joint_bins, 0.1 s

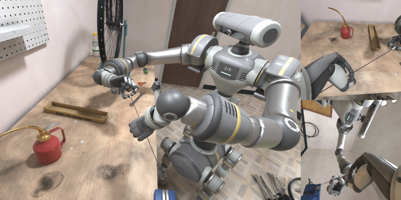R joints 73 55 -61 80 -8 77 37, 600 -177 1088, 36 90 -26, -67 44 60, 0, tips 14 31 90, 16 44 92, 5 37 58, -9 35 51, -18 34 47. L joints 95 16 -70 67 94 -79 39, 645 -54 1045, -59 -32 -74, -79 42 45, 0, tips 14 -33 90, 16 -43 91, 6 -37 57, -8 -34 51, -18 -34 47. Torso joints 222. Camera 938 215 1413, -64 -55 -54, -71 69 13

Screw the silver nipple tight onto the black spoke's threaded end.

120 134 125 139 152 108 144 0 128 128 128 128 128 128 128 128 128 128 128 128 128 128 128 128 128 128 128 128 128 128 0 128 128 128 128 128 128 128 128 128 128 128 128 128 128 128 128
